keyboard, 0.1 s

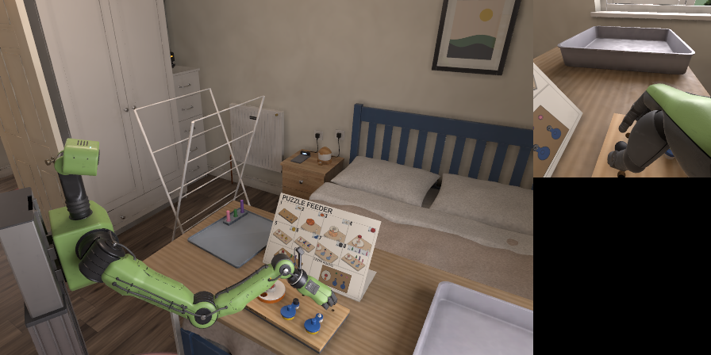R 192 939 962, 35 85 39, 74 0 -68, 18, tips 15 24 125, 16 70 126, 6 44 72, -10 40 66. Base. Camera 995, -1 44 90, 100 2 0

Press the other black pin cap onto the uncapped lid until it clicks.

> r2 k2 q2 j2 x1
